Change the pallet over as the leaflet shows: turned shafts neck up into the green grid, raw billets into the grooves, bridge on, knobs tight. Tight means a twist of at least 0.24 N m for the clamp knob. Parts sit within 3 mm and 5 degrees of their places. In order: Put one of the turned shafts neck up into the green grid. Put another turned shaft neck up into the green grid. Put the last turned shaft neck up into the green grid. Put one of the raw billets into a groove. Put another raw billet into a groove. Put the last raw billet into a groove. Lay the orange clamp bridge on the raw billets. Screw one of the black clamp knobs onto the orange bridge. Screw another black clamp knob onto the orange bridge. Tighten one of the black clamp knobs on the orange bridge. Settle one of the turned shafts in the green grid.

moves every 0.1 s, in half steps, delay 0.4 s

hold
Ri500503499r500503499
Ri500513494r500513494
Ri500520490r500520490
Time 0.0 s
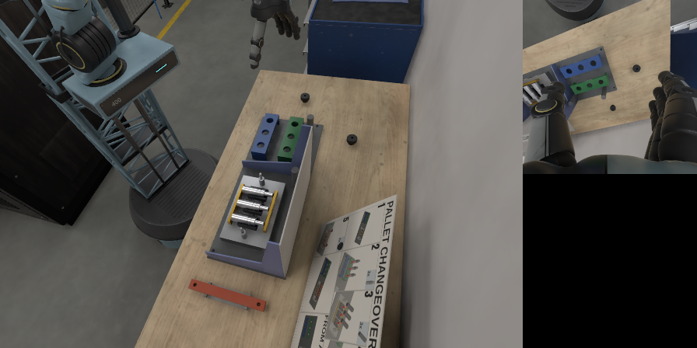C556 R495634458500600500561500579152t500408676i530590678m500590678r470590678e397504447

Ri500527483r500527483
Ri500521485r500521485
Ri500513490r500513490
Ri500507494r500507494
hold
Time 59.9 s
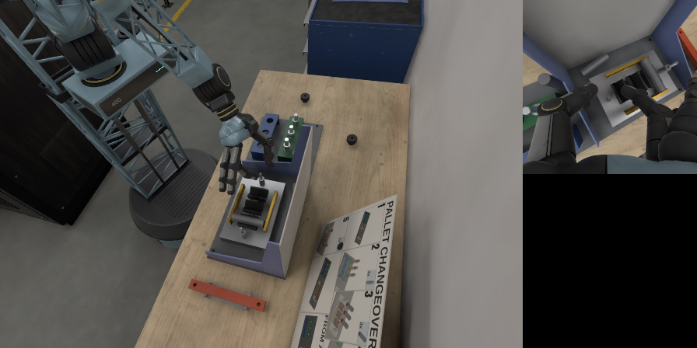C556 R482678376538577449425493434040t500467675i530624657m500530678r470624657e397523398

R559502573487532487500
R548510546489524489500
R538518519491516493500
R524522496494510497500e536540499
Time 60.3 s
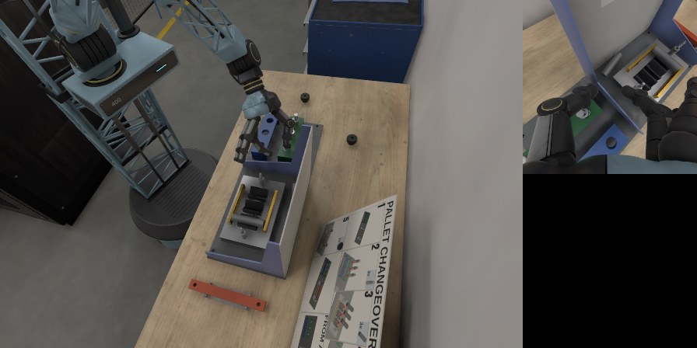C556 R495676395528571435410496457040t500467675i530624657m500530678r470624657e417529409

R515522487498504498500
R507514487
hold
hold
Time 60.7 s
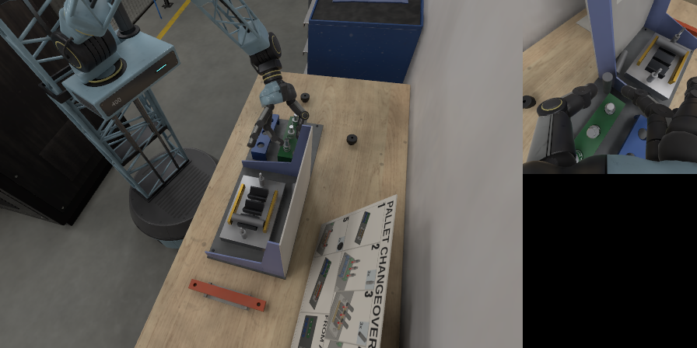C556 R504679402521564426404499473040t500467675i530624657m500530678r470624657e433539416

hold
hold
R503508490
R506516479
R508522473
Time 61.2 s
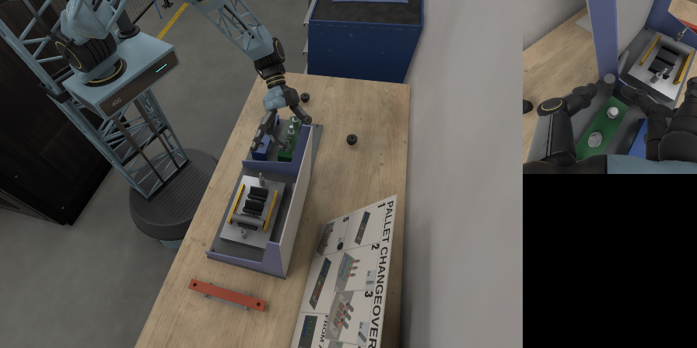C556 R505681400520564426404500473040t500467675i530624657m500530678r470624657e435543415

R506520473
R504518478
R502512482
R501508492
R500502498
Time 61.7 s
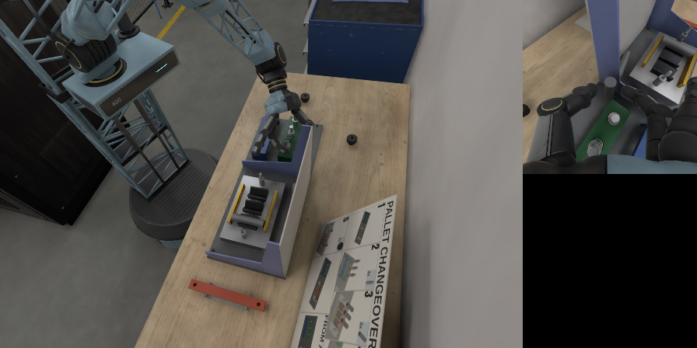C556 R507684397520564426404500473040t500467675i530624657m500530678r470624657e436545413

R500500500
hold
Rt500501500m500499500
Rt500504500m500495500
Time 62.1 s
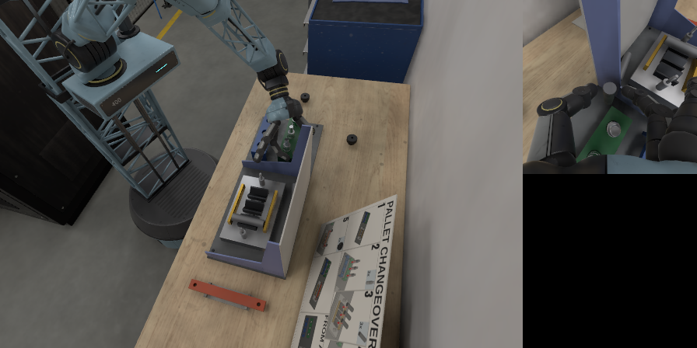C556 R507687393520564426404500473040t500467675i530624657m500530678r470624657e437547411

R500502498t500508500m500492500
Rt500510500m500490500
Rt500511500m500490500
Rt500504500m500495500
Rt500499500m500498499
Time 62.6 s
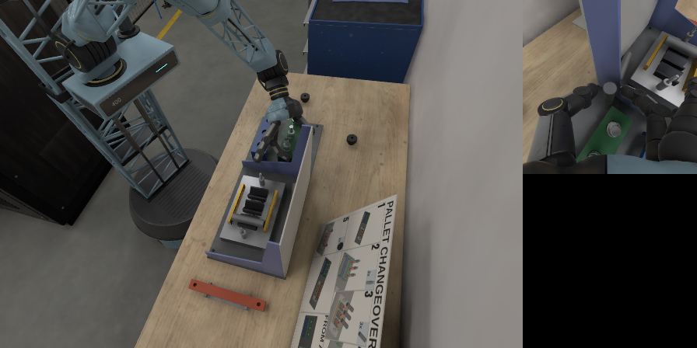C556 R507687393521564426404500473035t500469675i530624657m500528678r470624657e437547411

Rt500507497i500497503m500485494r500497503
Rt500516493i500494505m500473487r500494505
Rt500522490i500493506m500464482r500493506
R502496502i500492506r500492506
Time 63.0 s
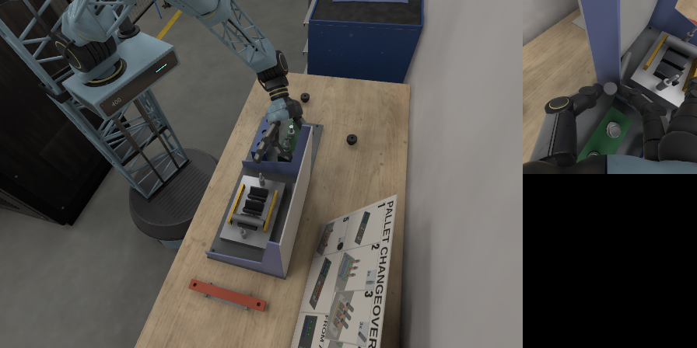C556 R507687393520564426404500473021t500477676i530624657m500521679r470624657e437547411

R502480502t500520492i500492506r500492506
R502462500502500500500i500492506r500492505
R494438501506504497500i500492505r500492505
R486420501511510493500i500492505r500492505
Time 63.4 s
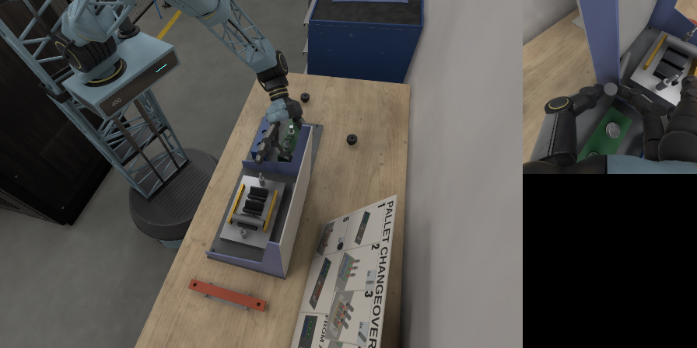C556 R507687393520564426404500474017t500479674i530618662m500520677r470618662e437548411

R476426502517518490500i500492505r500492505
R466448499523528488500i500492505r500492505
R455472496533542483500i500492504r500491504
R445486491540554476500
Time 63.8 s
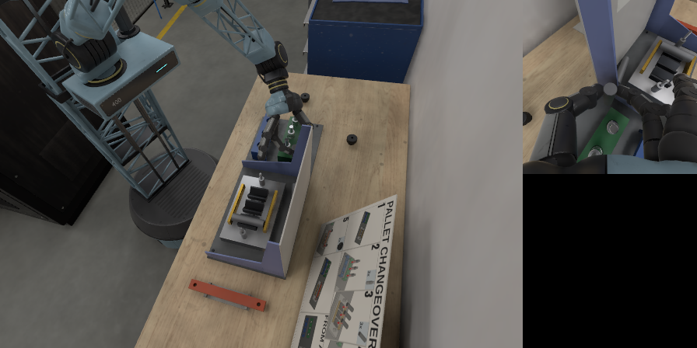C556 R507678393520566427403502475017t500479675i530608669m500519677r470608669e432542412

R438492481544564470500r500495502e424472456
R437498469543572466500i500497501e420474453
R438502459541578462500e418476457
R440506455539578461500
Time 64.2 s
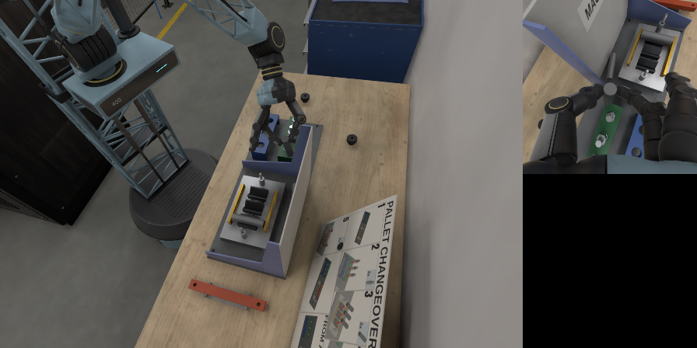C556 R498669393512577437401516501017t500479675i530598675m500519677r470598675e419530410

R442508453539578461500
R442510451539578461500
R441514449539578461500
R443516449541578460500
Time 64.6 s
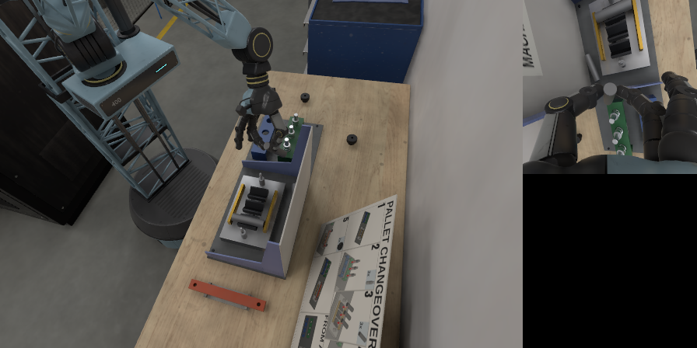C556 R485669387506591458423531556017t500479675i530595676m500519677r470595676e403524402

R446520451541574458500
R450524452539568459500
R463534461533554465500
R475544470526538476500
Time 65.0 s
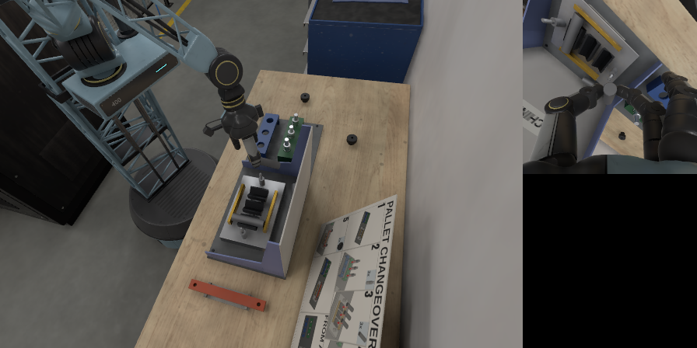C556 R474672378516596478476525594017t500479675i530595676m500519677r470594676e386520396

R488542483517522486500
R497532492507510493500
R500518500
hold
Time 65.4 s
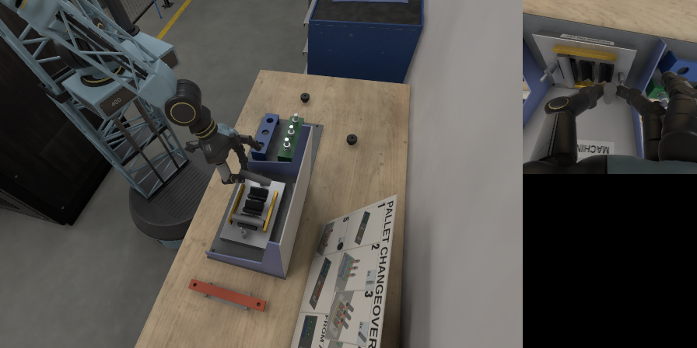C556 R465677369535593492524500597017t500478675i530595676m500519677r470594676e372520389

hold
hold
hold
hold
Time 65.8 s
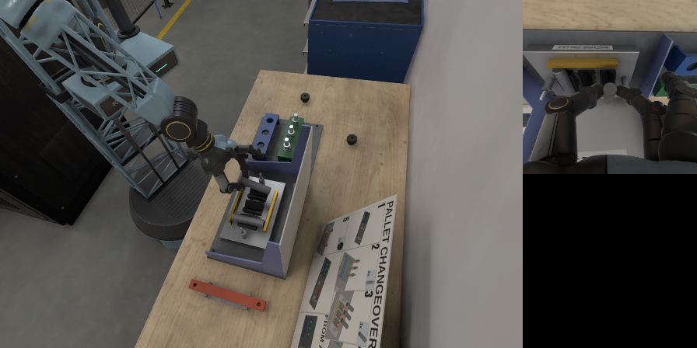C556 R465684368538592494530493595017t500478675i530595676m500519677r470594676e373524384

hold
R502512498
R504526498
R506532499498500498500
R504528500
R502520500498500496500
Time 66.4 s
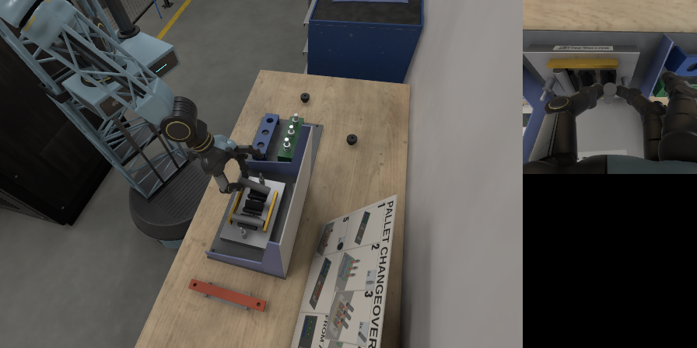C556 R464683368538592494530494595017t500478675i530595676m500519677r470594676e373524385

R502514498497500494500
R502512500497500490500
R504510500495500488500
R502510498495500488500
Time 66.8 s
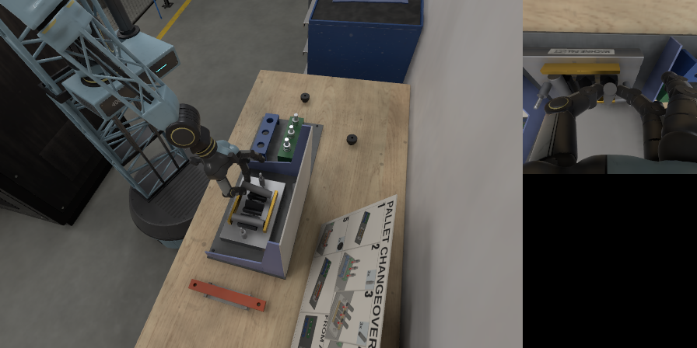C556 R465689368539592494530494595017t500478675i530595676m500519677r470594676e382526386

R502508498495500486500
R502510498495500486500e546508526
R504508498495500488500
R504504498495500492500
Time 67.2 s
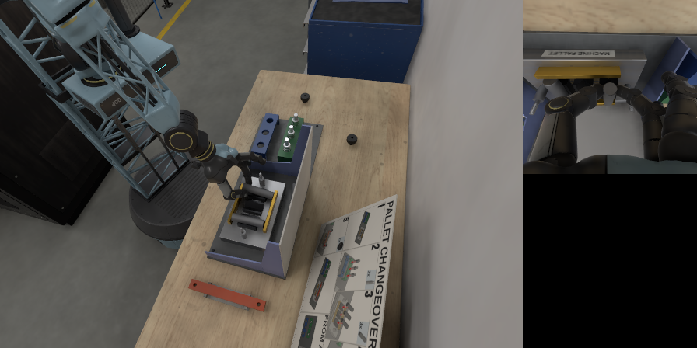C556 R466693367545589492530494595017t500478675i530595676m500519677r470594676e393525393

hold
hold
R506502497
Rt500516494m500474489
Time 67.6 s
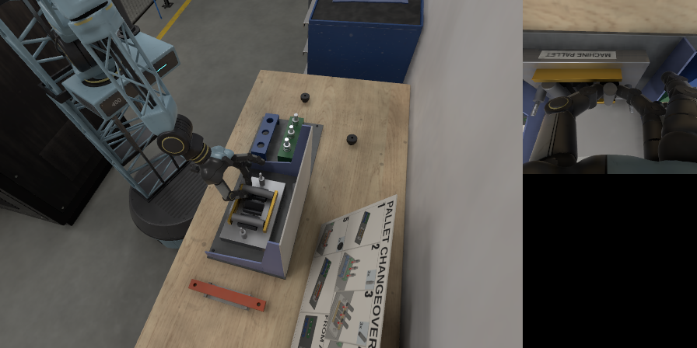C556 R465694368553584490529494596017t500478675i530595676m500519677r470594676e401526398

Rt500505498m500491497
R506504497t500499500m500500501
Rm500501500
hold
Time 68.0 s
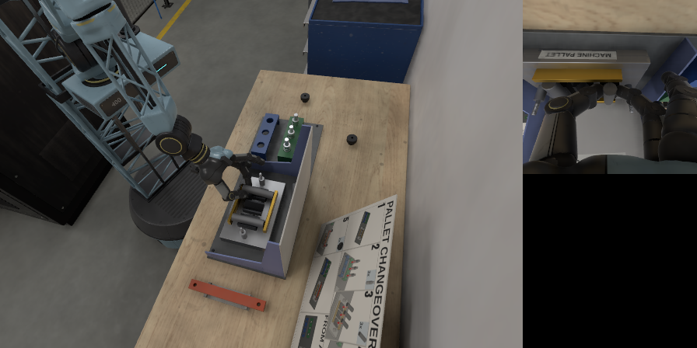C556 R465694367554584489529494596017t500478675i530595676m500519677r470594676e402526399

Rt500500499m500501500
R506500497t500498500m500503501
R504484500t500493500i500510495m500509501r500510495
R502466502t500487501i500519489m500515502r500517491
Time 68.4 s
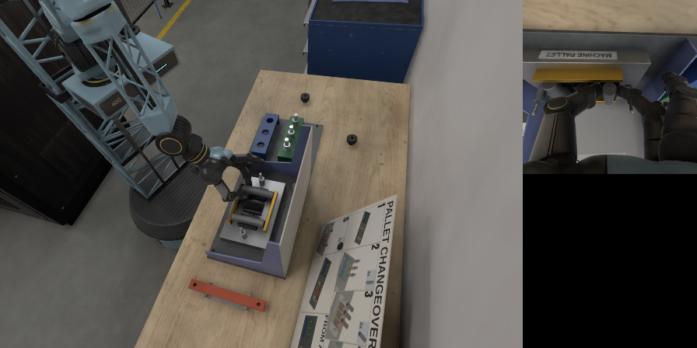C556 R465694367554584489529494596020t500476675i530595676m500520677r470594676e402526399

R504452504500498504500t500485501i500520488m500515501r500517490
R510448501501496506500t500487500i500518488m500512500r500515490
R520462496501494510500t500488500i500512491m500510500r500512491
R528480498501494512500t500489500i500507494m500510500r500509493
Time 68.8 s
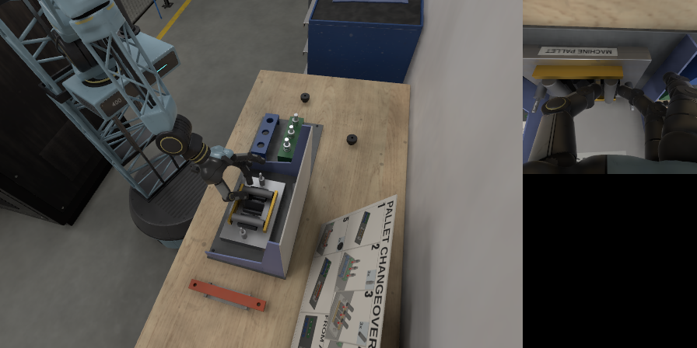C556 R466692367554583489529494596030t500472675i530600674m500526677r470600674e401525399

R526496500501494510500t500488500i500504497m500511500r500507495
R520500502503494508500t500488500m500511500
R516494497501496506500t500488500i500501499m500511500r500502498
R521488490499496506500t500488500m500511500e420544411
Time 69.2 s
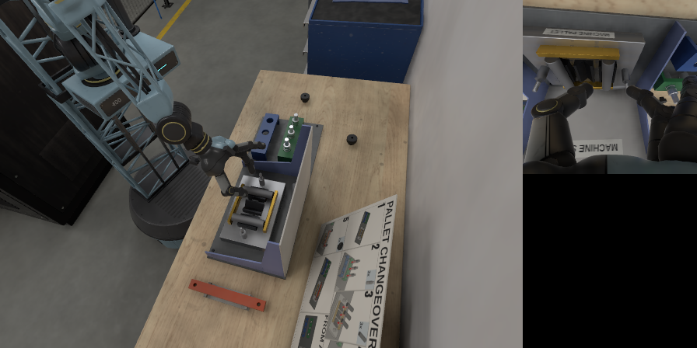C556 R469683367550586490526496597061t500457676i530621660m500541678r470619661e392519401

R529490491501494508500t500488500m500511500r500501499e428554410
R532494495503492508500t500489500m500510500r500505496e453556426
R550492494501486514500t500493500r500505496e482562435
R568490492502482522500r500502498e513572437
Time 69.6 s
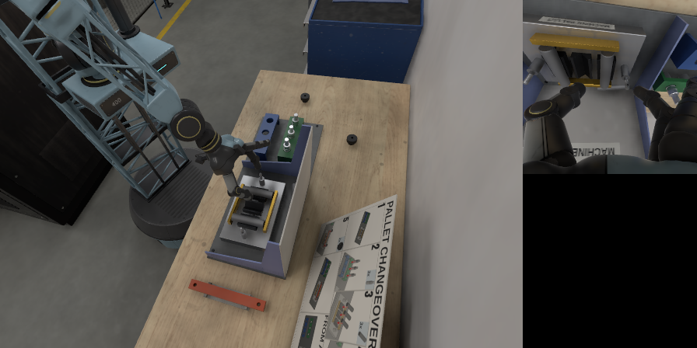C556 R473682367545589492523498597088t500443676i530624658m500555678r470623659e382523389

R566494494504484522500
R546496496503488514500r500501499
R522496500501494506500
R508498501500498502500
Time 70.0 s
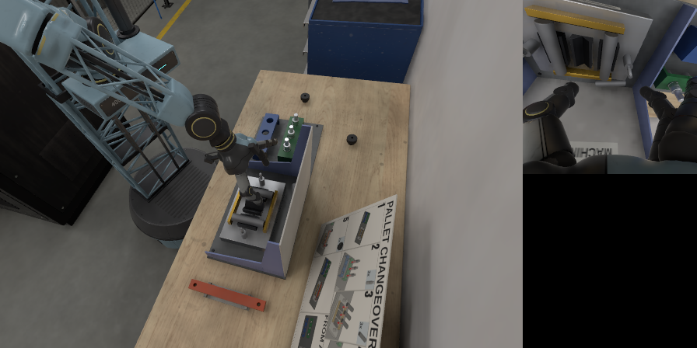C556 R482680365537593495515499599110t500432676i530624657m500565678r470625657e372535373

hold
R500500500
hold
hold
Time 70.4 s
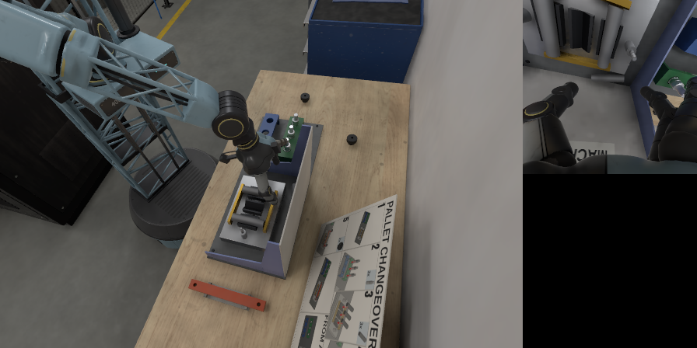C556 R490679364528596499508499600111t500432676i530624657m500566678r470623658e376545366

hold
Rt500498500i500490508r500497502
Ri500487510r500489509
Ri500487509r500491507
Ri500487509r500492506
Ri500486508
Ri500486508
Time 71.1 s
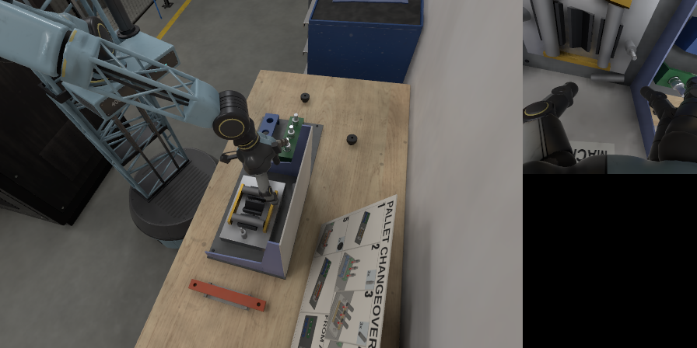C556 R490679364528596499508498600111t500431676i530622659m500566678r470622660e377545366

Rr500499501
Ri500493503
Rr500498501
Ri500496501r500498501
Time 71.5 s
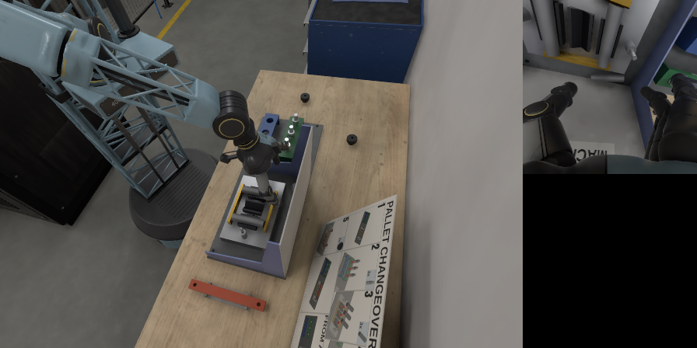C556 R490679364528596499508499600112t500430676i530605671m500566678r470609670e377545366

Ri500496501r500497502
Ri500496501r500495503
Ri500498500r500500499
Ri500496501r500504497
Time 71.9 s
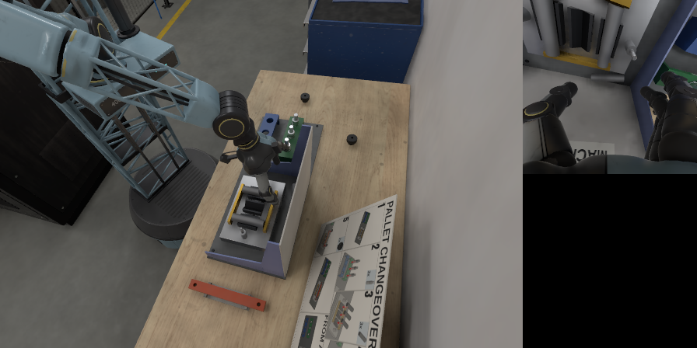C556 R490679364528596499508498600112t500430676i530593677m500566678r470607671e377545366

Ri500496501r500497501
Ri500496501r500492504
Rt500501500i500496500
Ri500496500r500493503
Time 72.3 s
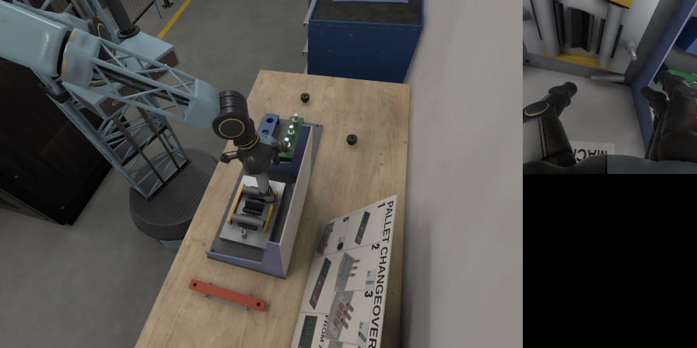C556 R490679364528596499508498600113t500429676i530589678m500566678r470602673e377545366

Rt500500499i500496500r500494502
Rt500499500i500495500r500495502
Rt500501500i500495500r500495502
Rt500501500i500495500r500495501
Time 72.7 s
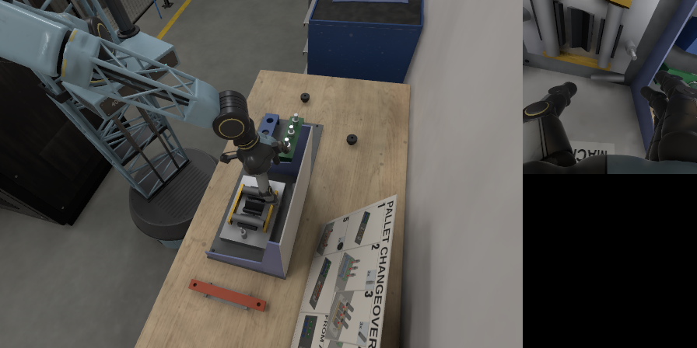C556 R490679364528596499508498600113t500429676i530584679m500566678r470598675e377545366

Ri500495500r500496501
Ri500495500r500496501
Rt500499500i500495500r500495501
Ri500495500r500500499
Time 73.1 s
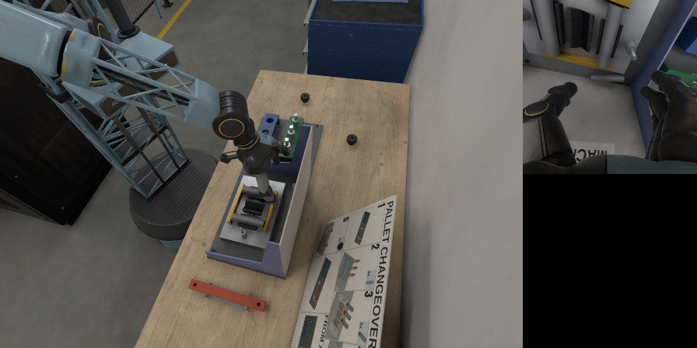C556 R490679364528596499508498600113t500430676i530577679m500566678r470592678e377545366

Ri500495499r500496500
Rt500499500r500495501
Ri500499500r500494501
Rr500494501
Rr500495500
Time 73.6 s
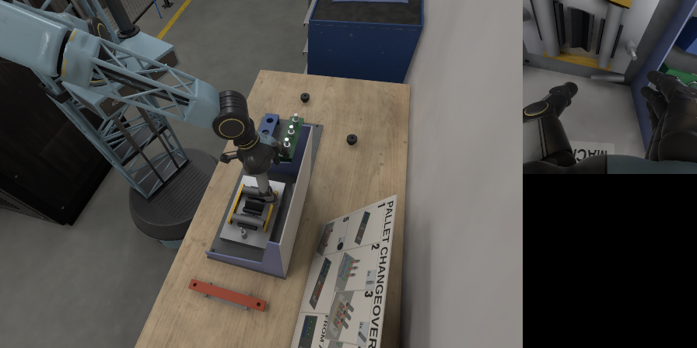C556 R490679364528596499508498600112t500430676i530570679m500566678r470585679e377545366

Rr500495500
Rr500495500
Rr500495500
Rr500495500
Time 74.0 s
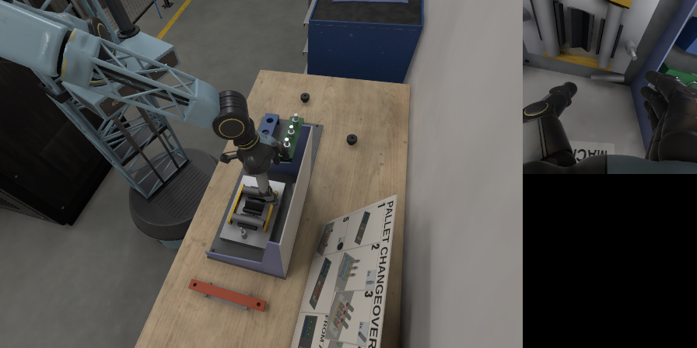C556 R490679364528596499508498600113t500429676i530567678m500566678r470579680e377545366

Rr500495500
Rr500495500
Rr500496499
Rr500496499
Rr500496499
Rr500496499
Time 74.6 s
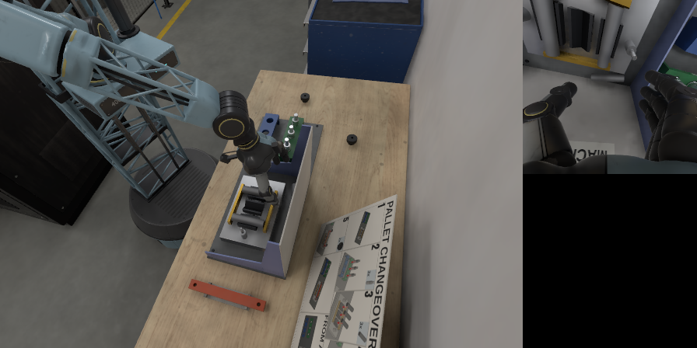C556 R490679364528596499508498600113t500429676i530567678m500566678r470569680e377545366

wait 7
R510512497
R520526496
R530542495
R534550495
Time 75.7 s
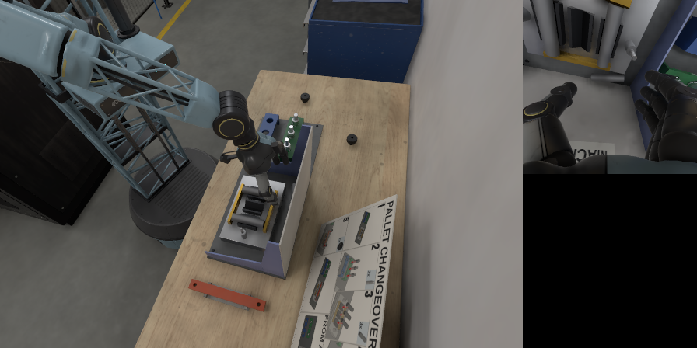C556 R490679364528596499508498600113t500429676i530567678m500566678r470561678e377545366

R536556495
R534556495
R528552498
R522546498
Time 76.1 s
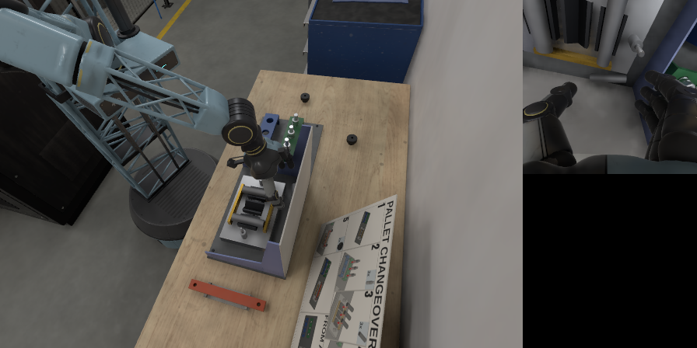C556 R494686364528596499508498600113t500429676i530567678m500566678r470561678e381549364

R514532499
R508520499
R506514499
R506514499
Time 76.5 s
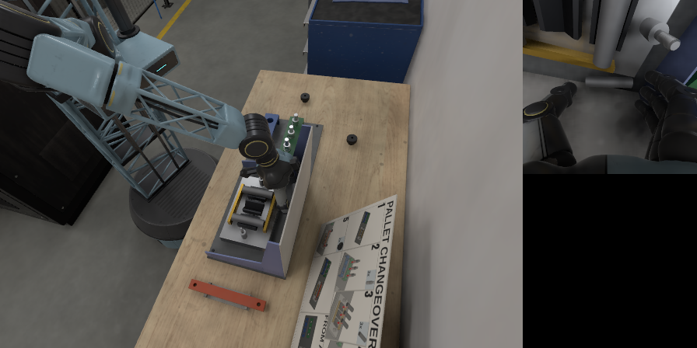C556 R501697363528596500508498600113t500429676i530567678m500566678r470561678e390558362

R504514500
R502512500
R502508500
R502506500i500499500
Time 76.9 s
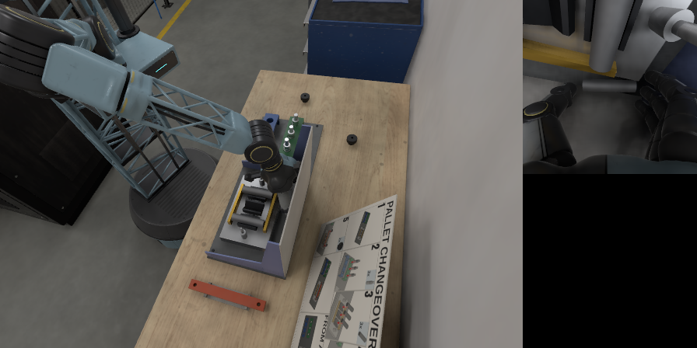C556 R503702363528596499508498600113t500429676i530567678m500566678r470561678e394562361

hold
hold
Rt500513500m500490500
Rt500523502i500499501m500485501
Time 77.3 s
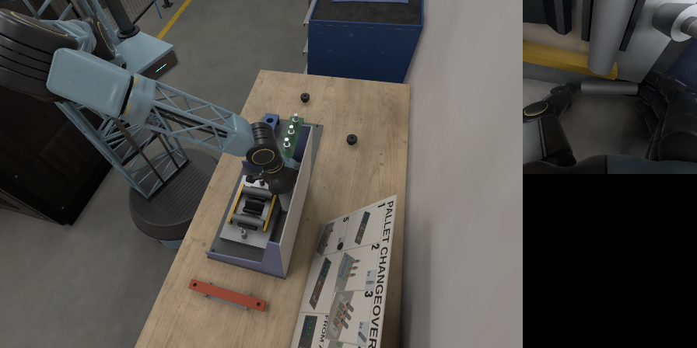C556 R504704363528596500508498600113t500429676i530567678m500566678r470561678e395564361

Rt500522501m500485500
Rt500522500i500498502m500486500
Rt500522499m500485500
Rt500523499
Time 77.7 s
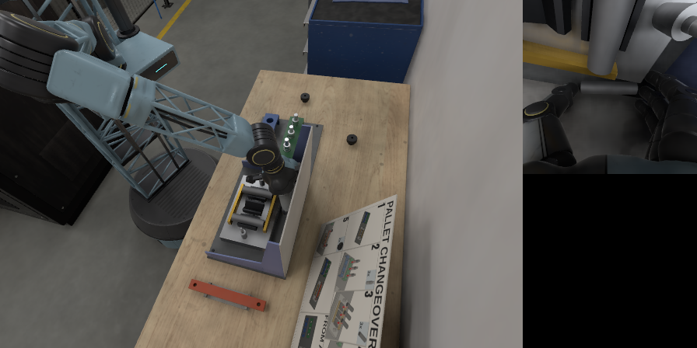C556 R504704363528596501508497600102t500435676i530567678m500561678r470561678e395565360

Rt500523498
Rt500524497i500498500
Rt500524497i500498499
hold
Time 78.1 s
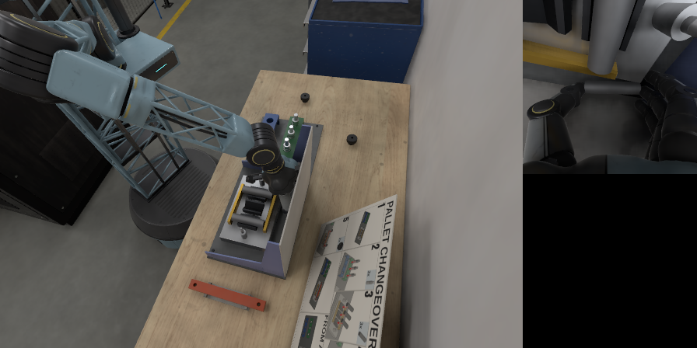C556 R504704363527596501507497600094t500446678i530566679m500564679r470561678e395565360

hold
Rt500508497i500500501
R500502500i500499501
R498494500i500499502
